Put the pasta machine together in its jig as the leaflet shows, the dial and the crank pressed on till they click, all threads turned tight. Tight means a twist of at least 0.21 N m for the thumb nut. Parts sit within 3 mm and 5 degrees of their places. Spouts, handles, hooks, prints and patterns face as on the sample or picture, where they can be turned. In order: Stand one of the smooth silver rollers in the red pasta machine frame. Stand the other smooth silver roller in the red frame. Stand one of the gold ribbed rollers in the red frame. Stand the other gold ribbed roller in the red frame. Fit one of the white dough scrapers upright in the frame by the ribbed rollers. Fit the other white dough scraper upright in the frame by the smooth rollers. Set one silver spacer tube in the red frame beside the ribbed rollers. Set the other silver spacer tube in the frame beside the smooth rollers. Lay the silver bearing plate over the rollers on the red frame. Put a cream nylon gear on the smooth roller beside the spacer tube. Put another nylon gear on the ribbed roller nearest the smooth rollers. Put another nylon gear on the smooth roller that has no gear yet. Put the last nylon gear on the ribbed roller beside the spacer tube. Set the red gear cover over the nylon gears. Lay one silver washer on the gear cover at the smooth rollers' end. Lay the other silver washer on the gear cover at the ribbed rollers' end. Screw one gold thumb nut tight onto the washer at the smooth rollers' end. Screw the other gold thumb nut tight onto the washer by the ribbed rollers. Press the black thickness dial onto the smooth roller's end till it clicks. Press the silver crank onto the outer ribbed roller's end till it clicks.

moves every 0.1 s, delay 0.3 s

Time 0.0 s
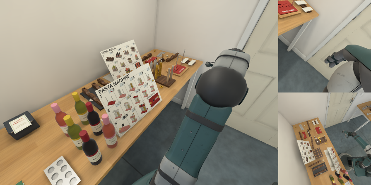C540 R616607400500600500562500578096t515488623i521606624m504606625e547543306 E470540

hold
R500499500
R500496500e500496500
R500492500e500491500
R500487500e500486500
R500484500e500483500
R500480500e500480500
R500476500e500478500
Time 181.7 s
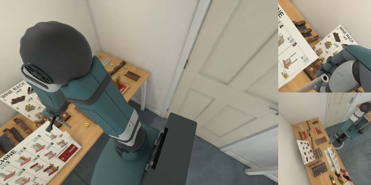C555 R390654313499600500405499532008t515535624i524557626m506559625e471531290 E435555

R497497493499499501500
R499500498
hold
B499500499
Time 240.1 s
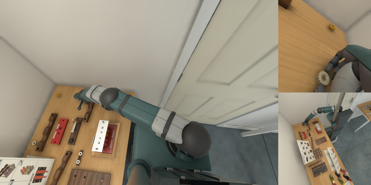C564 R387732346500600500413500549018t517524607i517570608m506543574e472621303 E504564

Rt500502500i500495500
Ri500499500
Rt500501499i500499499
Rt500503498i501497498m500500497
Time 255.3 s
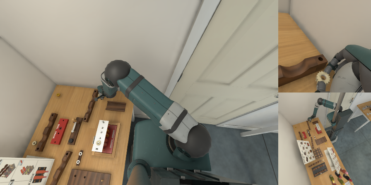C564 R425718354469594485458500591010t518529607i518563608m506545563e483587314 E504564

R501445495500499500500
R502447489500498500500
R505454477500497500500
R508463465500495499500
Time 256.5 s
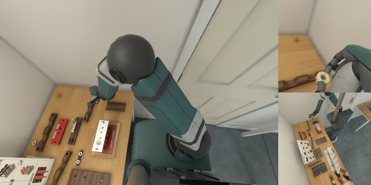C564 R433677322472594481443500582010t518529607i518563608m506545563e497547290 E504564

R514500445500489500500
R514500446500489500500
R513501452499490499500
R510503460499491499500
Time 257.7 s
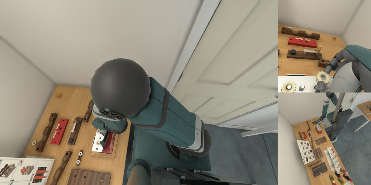C564 R445681279481594474422501562010t518529607i518563608m506545563e493545275 E504564

R500515500
R500516500
R500512500
R501508500
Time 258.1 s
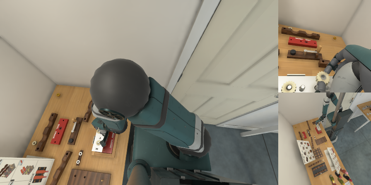C564 R444683279481594474422501562010t518529607i518563608m506545563e490548275 E504564

R500506500
R500505500
R500505500
hold
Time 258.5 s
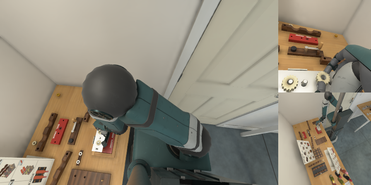C564 R444688279481594474422501562010t518529607i518563608m506545563e486552276 E504564

hold
hold
R500503500
R500506500
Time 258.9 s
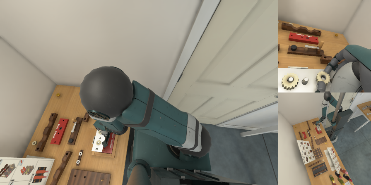C564 R444690279481594473422501562010t518529607i518563608m506545563e485553277 E504564

hold
hold
hold
R500500500501499499500
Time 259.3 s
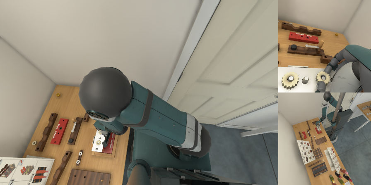C564 R444691279481594473422501562010t518529607i518563608m506545563e484554277 E504564

R500500500502497498500
R500500500503496498500
R500499500503496498500
hold
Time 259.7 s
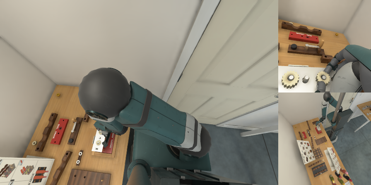C564 R444691279482595474421502561010t518529607i518563608m506545563e484554277 E504564

hold
hold
Rt500502499i501496499
Rt499500500i500499500
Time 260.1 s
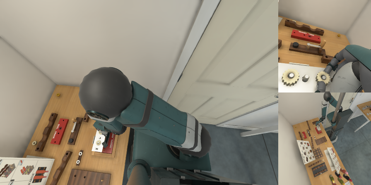C564 R444691280485596476418502558010t518529607i518563608m506545563e485553277 E504564

Rt500498500i500502500
Rt499495500i499504499
Rt499491501i499509499m500499503
Rt499493500m500499506
Rt500497499i500504500m500500506
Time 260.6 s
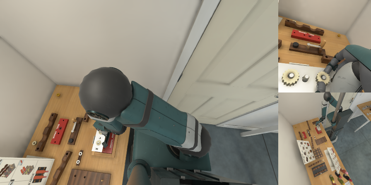C564 R444691280485596476418502558013t518527607i518565608m506545563e485553277 E504564

Rt500501499i500501500m500500506
R500497500m500499505
R500492500
R501486500m500500502
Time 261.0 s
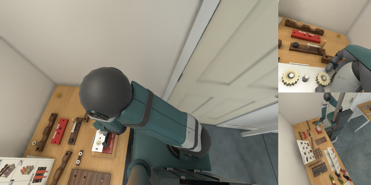C564 R444691280485596476418502558023t517520607i517573608m506544569e485553277 E504564

R501481500
R500480500
R500482500
R500488499
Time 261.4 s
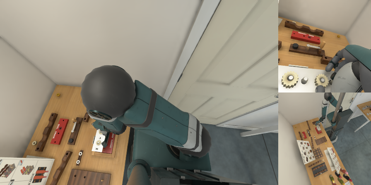C564 R444687280485596476418501558022t517521606i517573608m506543574e489549275 E504564

R500494499
hold
hold
hold
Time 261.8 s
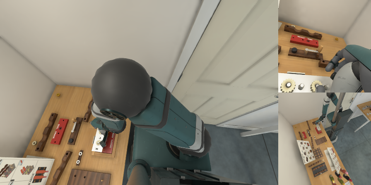C564 R444681279485596476418501558022t517522606i517573608m506544574e494544274 E504564

Rt504502501i500503502m500500501
Rt525515503i499518508m499499515
Rt544534496i501545504m497529545
Rt545552482i504555493m497581543
Rt522559470i508548481m499601512
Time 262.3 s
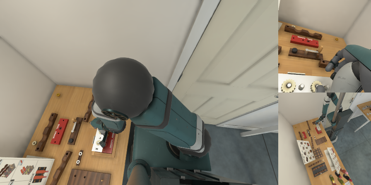C564 R444681279485596476418502558022t520523607i517575609m506543575e494544274 E504564

Rt495551469i509526484m501574485
hold
Rt490512493i502499502m501507494
Rt497495505i495477519m499481511
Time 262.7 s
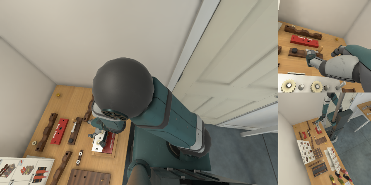C564 R444681279485596476418502558038t571582587i522638602m503632619e494544274 E504564

Rt495479512i491445530m499433515
Rt485465512i493420522m501405483
Rt472457502i497434507m503425457
Rt471462494i500463498m503466458
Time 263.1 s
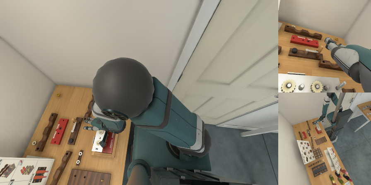C564 R444681279485596476418502558018t557598579i522628611m504634617e494544274 E504564

Rt480476494
Ri500496499m500498493
Ri500498499m500500495
R501494501t498498499i500495499
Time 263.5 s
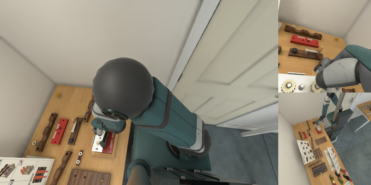C564 R444681279485596476418502558000t528551583i517555626m506544581e494544274 E504564

R501482503
R503475511501502500500
R508476523503504501500i500498500
R512484535504505500500
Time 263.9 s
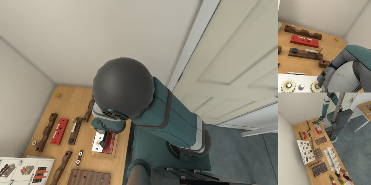C564 R445679280485596476418502558000t522545581i517550625m506544575e498542274 E504564

R515493545505507500500
R518498551506508499500i500501500
R521500553507508499500
R524500554507508499500
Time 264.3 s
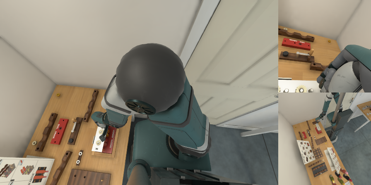C564 R448671290483597481422499562000t521544581i517547624m506544574e506537277 E504564

R526500553507509499500i500502501
R527500553507508498500i500502501
R529500552507508497500
R528500549507508497500
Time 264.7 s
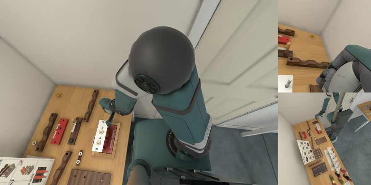C564 R456671311483598492430494571000t521544580i518546624m506544574e510537285 E504564

R527500544506507498500
R521503535505505498500
R514507524503503498500
R508508513502502499500
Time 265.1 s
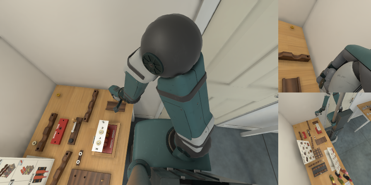C564 R467670331485599502438489577000t521544580i518548624m506544574e515538292 E504564

hold
hold
hold
R501500501
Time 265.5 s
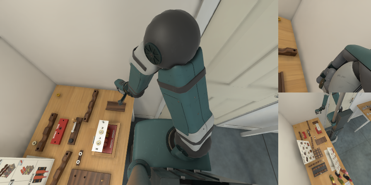C564 R472673339487599506441487580000t521544580i518548625m506544574e515540297 E504564

B500500502
B500500508
B500500518
B500500528
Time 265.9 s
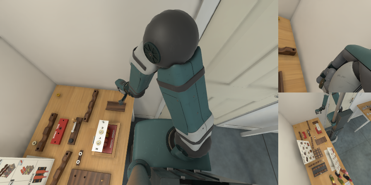C564 R472673340487599507441487580000t521544580i518548625m506544574e515540297 E504564

R499500499 B500500537
B500500546
B500500554
B500500561
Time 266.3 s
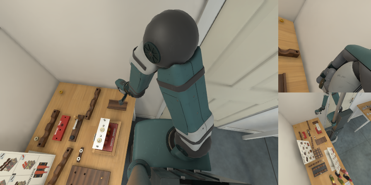C564 R472673340487599507441487580000t521544580i518548625m506544574e514540296 E504564

R500500499 B501500567
B501500573
R500500499500499500500 B501500578
B500500582
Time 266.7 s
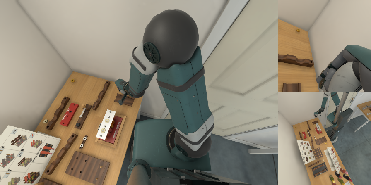C564 R472673340487599507441487580000t521544580i518548625m506544574e513540296 E504564

B500500584
R500499500500500500500 B501500586
B501500586
B501500586
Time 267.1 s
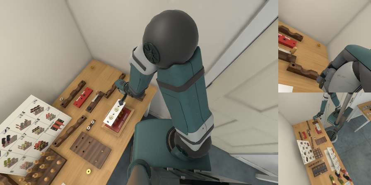C564 R472673339488599507440487579000t521544580i518548625m506544574e513540296 E504564

B501500584
B501500581
B501500577
B501500573
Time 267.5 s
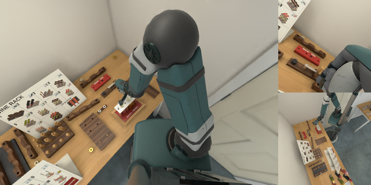C564 R472673339488599507440487579000t521544580i518548625m506544574e513540296 E504564

R500500500 B501499567
B500499560
B500499552
R501500500 B501499543
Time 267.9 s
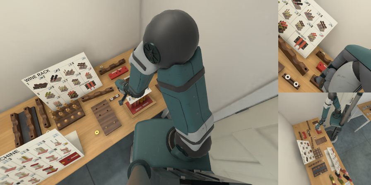C564 R472673339488599507440487579000t521544580i518548625m506544574e514540296 E504564

B501499534
B501499526
B500499517
R501500500 B501499508
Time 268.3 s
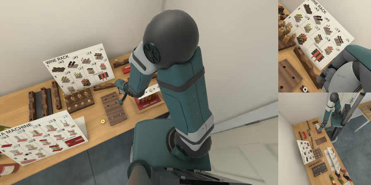C564 R472673340488599507440487579000t521544580i518548625m506544574e514540297 E504564

B509499503
B524499504
B541500513
B552501522
